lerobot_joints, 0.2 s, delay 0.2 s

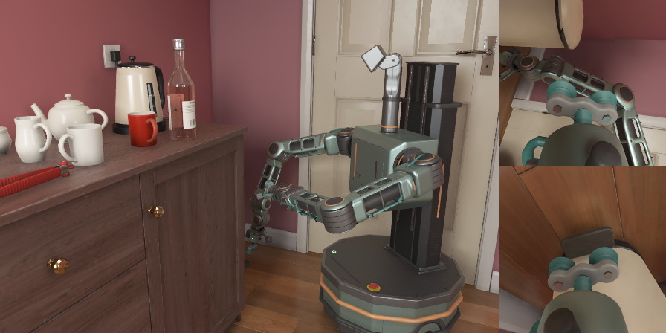R joints 75 51 39 82 25 19 -6, 440 -503 144, 19 -22 -96, 77 64 1, 40. L joints 75 12 85 101 5 5 151, 454 -226 549, 7 -98 -19, -23 -20 95, 40. Torso joints 219. Camera 1047 1413 1133, -29 -92 -27, -95 30 -1
{"right_j1.pos": 75.0, "right_j2.pos": 51.1, "right_j3.pos": 39.0, "right_j4.pos": 81.9, "right_j5.pos": 24.8, "right_j6.pos": 18.6, "right_j7.pos": -5.7, "right_grip.pos": 100, "left_j1.pos": 75.5, "left_j2.pos": 12.2, "left_j3.pos": 85.3, "left_j4.pos": 101.2, "left_j5.pos": 4.9, "left_j6.pos": 5.5, "left_j7.pos": 150.9, "left_grip.pos": 100, "t1.pos": 219.4}

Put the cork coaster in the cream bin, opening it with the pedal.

{"done": true}
